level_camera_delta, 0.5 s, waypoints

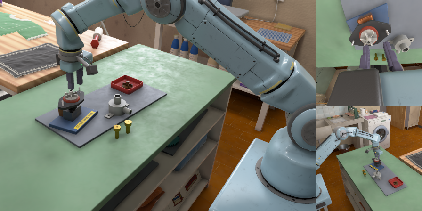R -225 449 825, -3 100 1, 44 0 90, 30. Base. Camera 586, 4 52 85, 100 -9 0

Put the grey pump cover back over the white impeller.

R626544554520521534500 B500500500
